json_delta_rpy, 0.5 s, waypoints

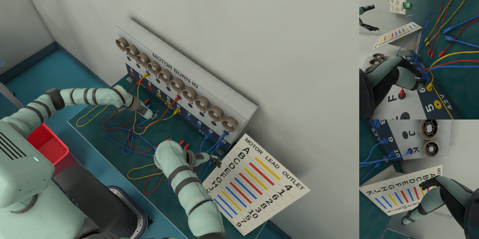R 460 -298 285, -10 -56 -82, 98 -18 0, 81, tips 13 -10 103, 18 89 104, 3 90 105. L 553 58 143, 57 0 -82, 0 100 0, 2, tips 11 -29 105, 13 -49 106, 5 -38 53. Base. Camera 230 -334 1075, 36 27 -89, 66 -75 4

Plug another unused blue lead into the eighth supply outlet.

{"right": {"position": {"x": -0.2, "y": -1.4, "z": -0.4}, "rotation": {"roll": 0.1, "pitch": 0.0, "yaw": 0.0}, "thumb": {"thumb_x": -0.1, "thumb_y": 0.1, "thumb_z": 0.0}, "index": {"index_x": 0.0, "index_y": -0.1, "index_z": 0.0}}, "left": {"position": {"x": 0.0, "y": -1.1, "z": 0.0}, "rotation": {"roll": 0.1, "pitch": 0.0, "yaw": 0.0}, "grip": 0.00, "thumb": {"thumb_x": 2.1, "thumb_y": -14.2, "thumb_z": -4.2}, "index": {"index_x": 2.1, "index_y": 13.5, "index_z": -4.9}, "middle": {"middle_x": 0.0, "middle_y": 0.0, "middle_z": -0.2}}, "base": {"forward": 1.0, "left": -67.3, "turn_left": 0.0}}
